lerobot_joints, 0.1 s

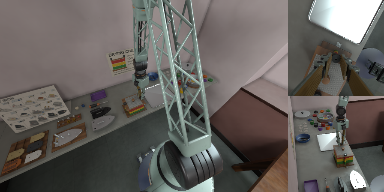R joints 9 37 129 2 14 63, 602 -85 143, -1 1 -100, -96 -29 0, 29. Torso joints 252. Base. Head -28 49. Camera 49 173 838, 58 -31 -75, -47 -88 0
{"j1.pos": 8.7, "j2.pos": 37.4, "j3.pos": 129.5, "j4.pos": 1.7, "j5.pos": 13.6, "j6.pos": 63.0, "grip.pos": 16, "t1.pos": 251.6, "forward.pos": 0.0, "left.pos": 0.0, "turn_left.pos": 0.0, "pan.pos": -27.8, "tilt.pos": 48.7}

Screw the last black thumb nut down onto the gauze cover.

{"j1.pos": 8.5, "j2.pos": 37.4, "j3.pos": 129.6, "j4.pos": -0.6, "j5.pos": 13.2, "j6.pos": 84.9, "grip.pos": 11, "t1.pos": 251.6, "forward.pos": 0.0, "left.pos": 0.0, "turn_left.pos": 0.0, "pan.pos": -27.6, "tilt.pos": 48.6}
